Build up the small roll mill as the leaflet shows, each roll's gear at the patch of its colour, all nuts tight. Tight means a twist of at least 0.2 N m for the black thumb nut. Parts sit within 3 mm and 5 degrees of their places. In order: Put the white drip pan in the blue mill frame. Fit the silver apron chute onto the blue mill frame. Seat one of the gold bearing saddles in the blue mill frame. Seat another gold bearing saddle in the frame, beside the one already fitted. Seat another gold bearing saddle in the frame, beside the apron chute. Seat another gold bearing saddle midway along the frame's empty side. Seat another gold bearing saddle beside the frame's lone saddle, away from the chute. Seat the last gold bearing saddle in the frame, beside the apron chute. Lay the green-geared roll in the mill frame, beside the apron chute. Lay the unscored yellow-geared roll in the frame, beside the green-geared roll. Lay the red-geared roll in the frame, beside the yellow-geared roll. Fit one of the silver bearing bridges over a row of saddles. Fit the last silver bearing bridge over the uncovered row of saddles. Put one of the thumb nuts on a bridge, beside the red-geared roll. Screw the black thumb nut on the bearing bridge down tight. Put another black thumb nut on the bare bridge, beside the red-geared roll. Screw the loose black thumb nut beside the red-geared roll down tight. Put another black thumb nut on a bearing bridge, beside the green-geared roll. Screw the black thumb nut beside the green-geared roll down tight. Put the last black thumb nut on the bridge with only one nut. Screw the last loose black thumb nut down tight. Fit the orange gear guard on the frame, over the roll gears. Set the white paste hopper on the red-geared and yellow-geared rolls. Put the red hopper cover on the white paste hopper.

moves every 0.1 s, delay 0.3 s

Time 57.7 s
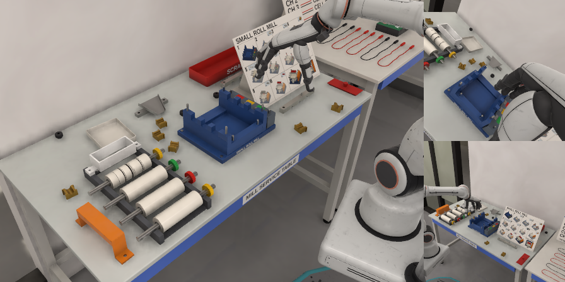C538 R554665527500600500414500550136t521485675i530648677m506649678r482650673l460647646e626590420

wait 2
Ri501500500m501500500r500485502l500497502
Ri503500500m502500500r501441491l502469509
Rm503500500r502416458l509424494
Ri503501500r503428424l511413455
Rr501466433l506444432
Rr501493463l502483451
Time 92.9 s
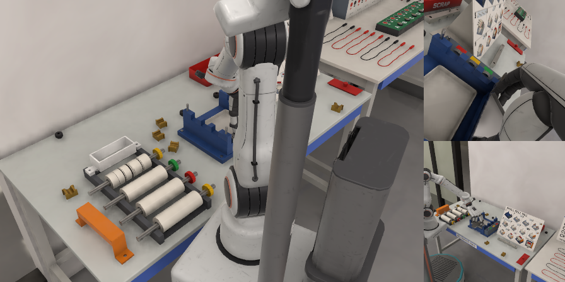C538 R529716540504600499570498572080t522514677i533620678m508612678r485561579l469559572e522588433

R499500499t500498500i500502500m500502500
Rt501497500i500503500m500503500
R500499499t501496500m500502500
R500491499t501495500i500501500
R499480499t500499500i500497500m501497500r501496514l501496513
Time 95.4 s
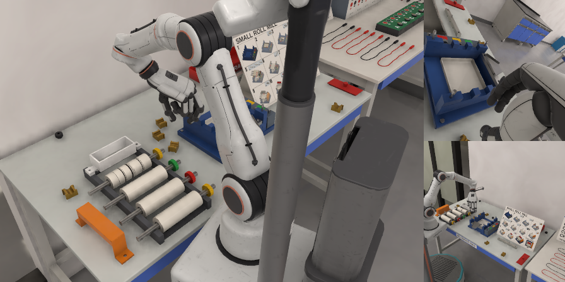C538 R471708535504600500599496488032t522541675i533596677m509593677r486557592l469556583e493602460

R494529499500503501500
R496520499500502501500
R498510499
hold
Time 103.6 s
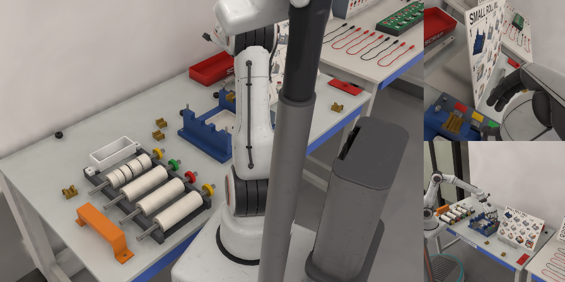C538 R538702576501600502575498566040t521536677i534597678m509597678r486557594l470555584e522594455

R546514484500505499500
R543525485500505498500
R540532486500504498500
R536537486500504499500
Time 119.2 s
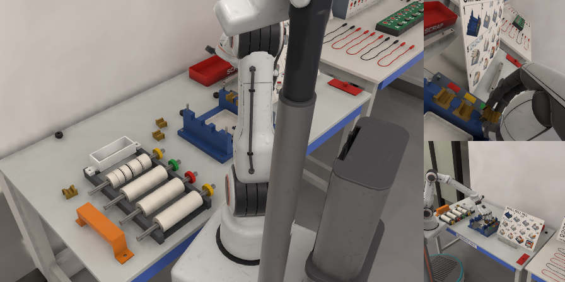C538 R536708564502600503571497571024t522544676i534589678m508590677r485561580l469559572e522591448

hold
hold
hold
R500503499
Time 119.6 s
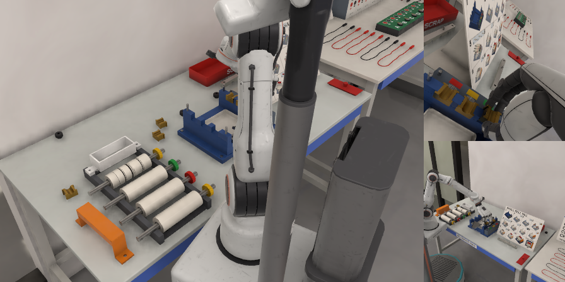C538 R536711564501600502571498570024t522544676i534589678m508590677r485561580l469559572e522592449

R500507499t502511497i499494498m500495498
R500508499t501504499i500498499m500498499
R500506499t500499500i500501500m500501500
R499503499t500499500i500501500
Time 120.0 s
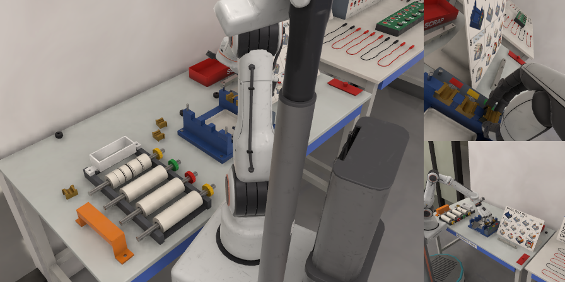C538 R536712564501600502571498571024t522545676i534589678m508590677r485561580l469559572e522592450

Rt500498500i500502500m500502500
Rt500498500i500502500m500502500
Rt500497500i500503500m500503500
R500498499m500502500r500499501l500499501
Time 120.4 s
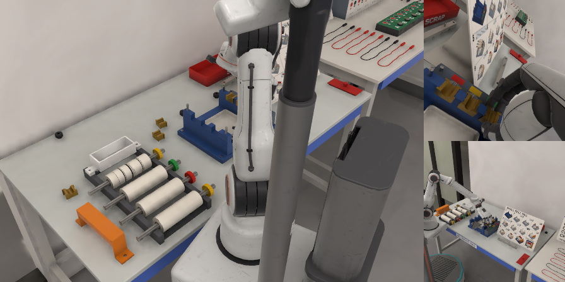C538 R536715565501600502571498571027t522543676i534591678m509591678r485561580l469559572e521592451

R500489499t500498500r500500505l501497504
R499479499t500496500i500503500m500503500r500498505l501497508
R494474500500501500500r501496506l500499506
R486474500r500498508l500499503
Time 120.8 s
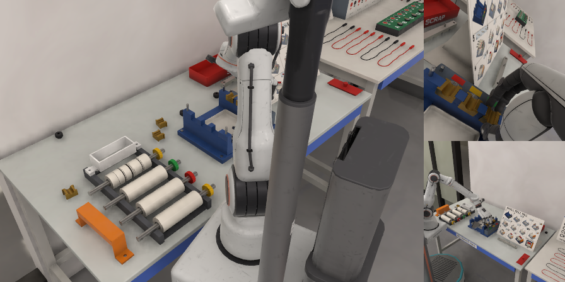C538 R535714564501600502571498571033t522540676i534594678m509594678r486560580l469559573e522592450

R472480501500502500500l501500502
R459487502500503500500r500501505l501500502
R450491503500503500500r500500503l501500502
R447492502499503500500l500500502
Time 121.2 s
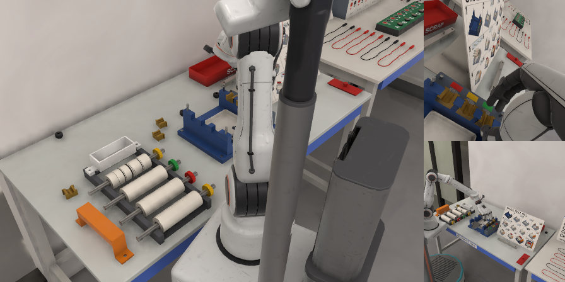C538 R531703565501600503572497570039t522537676i534597678m509597678r486557589l469556580e520591446

R445493502499503500500l500500502
R446493502499503500500r500500501l500500502
R446494503500503500500
R446496503500503500500l501499501
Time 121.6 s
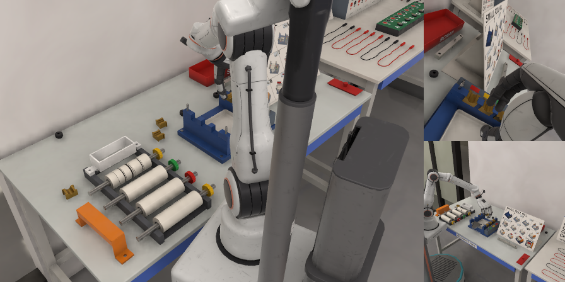C538 R510699566502600503575497566039t522536676i534597678m509597678r486557593l469556582e514592450

R446501502499503501500
R448507502499503501500
R452519502500503501500
R456529502500503501500
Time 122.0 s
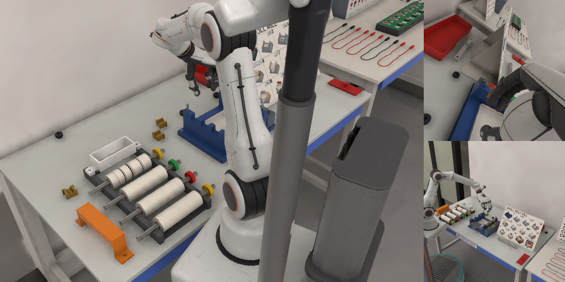C538 R486697567503600503579496562039t522536676i534597678m509597678r486557594l470555584e505597457

R459534502500503501500
R461535502500502501500
R468534501500501501500
R477531500500501501500
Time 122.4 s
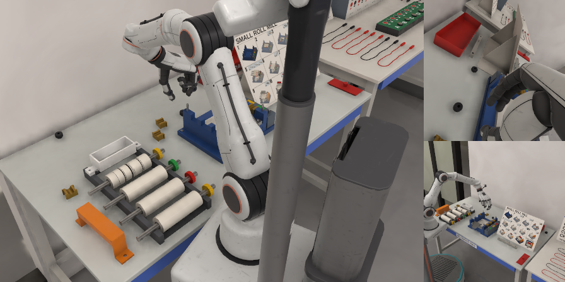C538 R465707568504600502582496557039t522536676i534597678m509597678r486557594l470555584e492606466

R486525500501501501500
R493519500
R498510500
hold
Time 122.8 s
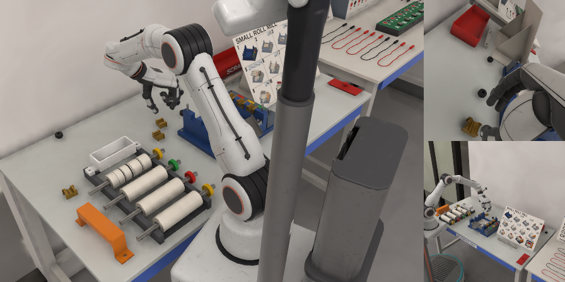C538 R453721568504600501583496555039t522536676i534597678m509597678r486557594l470555584e484615472

hold
hold
hold
hold
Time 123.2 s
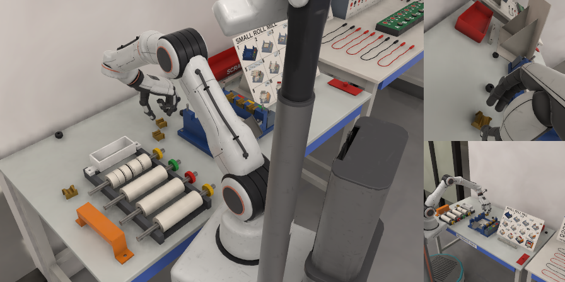C538 R451725569503600502583496555039t522536676i534597678m509597678r486557594l470555584e483616473

R501506500
R501514500500499500500
R501519499
R501519499
R501516499500500500500
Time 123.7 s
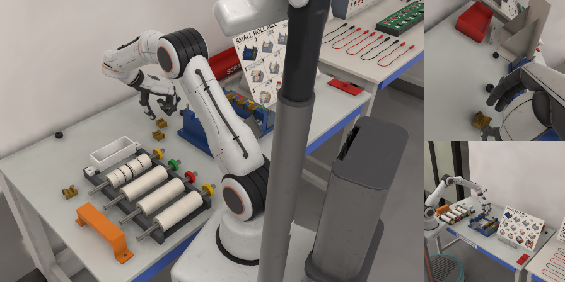C538 R451727569503600502583496555039t522536676i534597678m509597678r486557594l470555584e482617474

R501511500
R500504500
R501503499t500499501
Rt501499501
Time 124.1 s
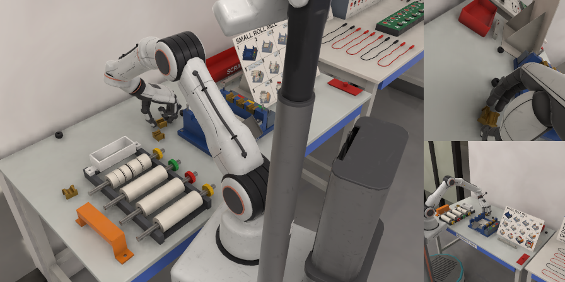C538 R451735569503600502583496556039t521536676i534597678m509597678r486557594l470555584e481619476

hold
Rt501500501i500498500m500498500
R501502499t501501500i500499500m500499500
Rt501506499i499497499m500497499r500500497l500501498
R501501499t502512498i499495499m500495499r500500496l501500496
Rt502517496i499492498m500492498r500500496l501501496
Rt502514497r500500496l501501496
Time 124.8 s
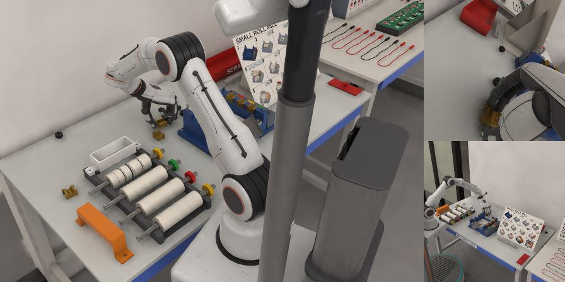C538 R451735569502600502583497556037t520537676i534596678m509596678r486557594l470555584e481619476

Rt501512497i500494499m500494498r500500496l501501496
R501500499r500500496
R501499499i499494499r500501496l500501497
R501492499t501512497i499493499m500494499r500501496l500501497
